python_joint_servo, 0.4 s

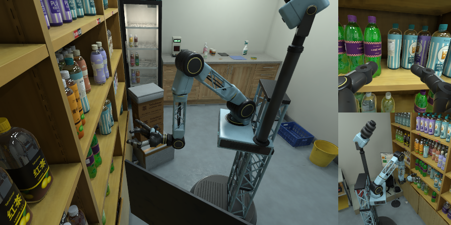R joints -33 47 5 132 21 -96 86, 677 342 1122, 96 25 8, 26 -97 0, 66, tips 0 -46 176, 30 124 157, 0 43 178, -30 125 157. Torso joints 612. Base. Camera 274 1145 1832, 19 -83 -52, -97 -24 3
arm.servo_j([-0.575, 0.826, 0.090, 2.310, 0.371, -1.672, 1.507])
arm.gripper.move(0.066)
arm.move_thumb(0.000, -0.046, 0.176)
arm.move_index(0.030, 0.124, 0.157)
arm.move_middle(0.000, 0.043, 0.178)
arm.move_ring(-0.030, 0.125, 0.157)
torso.move(0.612)
base.move(0.000, 0.000, 0.000)

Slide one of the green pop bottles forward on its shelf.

arm.servo_j([-0.516, 1.035, 0.029, 2.150, 0.326, -1.746, 1.562])
arm.move_index(0.030, 0.125, 0.157)
torso.move(0.611)
